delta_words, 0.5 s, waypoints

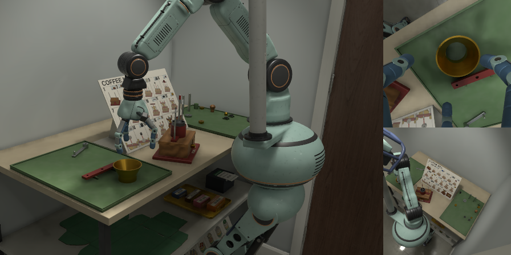R -163 436 1115, 1 100 0, -100 1 1, 106, tips 0 -61 147, 52 31 147, -53 30 147. Base. Camera 563, 2 32 95, 100 -6 0

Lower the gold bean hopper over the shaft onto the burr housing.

R left 11 down 33 near 19 tipaway 0 open 1t500500500i500500500m500501500 B500500500
